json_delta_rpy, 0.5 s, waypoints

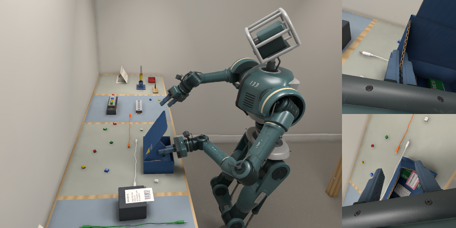R 497 -128 280, 61 -23 -76, -70 -59 -39, 56. L 540 88 132, 98 1 -20, 1 -100 3, 2. Base. Camera 676 1174 906, -14 -88 -46, -99 13 6

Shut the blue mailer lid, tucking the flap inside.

{"right": {"position": {"x": 35.4, "y": 53.4, "z": 26.4}, "rotation": {"roll": 12.7, "pitch": 10.5, "yaw": -12.8}}, "left": {"position": {"x": -0.4, "y": 0.4, "z": -3.3}, "rotation": {"roll": 0.0, "pitch": 0.8, "yaw": -0.1}, "grip": 0.03}, "base": {"forward": 0.2, "left": 0.1, "turn_left": 0.0}}
